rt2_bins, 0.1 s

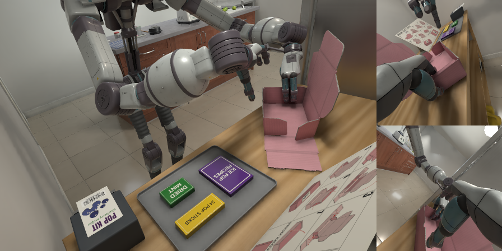R 694 58 1054, 2 48 -87, -33 83 45, 119, tips 21 -17 149, 30 132 152, 6 135 151. L 714 245 914, 14 -7 -99, -53 84 -13, 4, tips 23 -48 152, 30 -73 154, 6 -72 154. Base. Camera 1120 -558 1363, -68 49 -54, 65 75 -14

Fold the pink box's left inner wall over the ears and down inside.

0 127 130 128 128 124 132 0 128 132 129 128 126 128 128 128 128 129 128 128 128 128 128 255 128 128 128 128 128 128 128 128 128 128 128 128
